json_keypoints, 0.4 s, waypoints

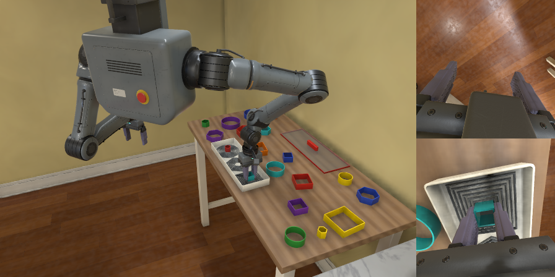R 290 -268 890, 1 -1 -100, -74 67 -1, 29. L 231 317 971, 0 0 -100, 0 -100 0, 94. Base. Camera -775 -662 1753, 75 42 -51, 46 -88 -5
{"right": {"points": [289.0, -267.6, 1009.9, 307.8, -285.0, 890.1, 271.3, -251.7, 889.7]}, "left": {"points": [231.2, 316.7, 1091.3, 231.2, 259.7, 971.3, 231.2, 373.7, 971.3]}, "base": [0.0, 0.0, 0.000]}

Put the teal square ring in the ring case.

{"right": {"points": [288.6, -267.8, 1009.7, 313.2, -290.2, 890.0, 265.6, -246.8, 889.5]}, "left": {"points": [231.1, 316.4, 1091.2, 231.1, 259.4, 971.2, 231.1, 373.4, 971.2]}, "base": [-0.1, 0.0, 0.000]}
